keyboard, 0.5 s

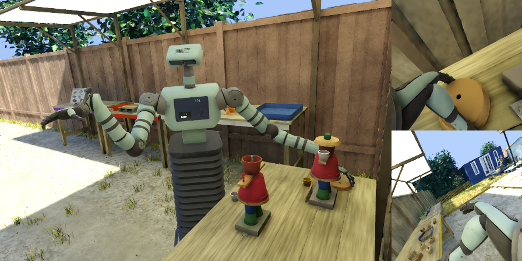R -498 188 889, 27 26 -93, -96 0 -28, 81, tips 13 -22 96, 18 100 98, 4 101 98. L 710 718 1228, -12 95 -28, -91 0 41, 81, tips 13 17 100, 18 -93 102, 4 -98 100. Base. Camera 728, -2 28 96, 100 8 0

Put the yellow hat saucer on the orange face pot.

L> a1 r20 w1 e1 thumb -1 -10 3 index -1 7 2 middle 0 4 1
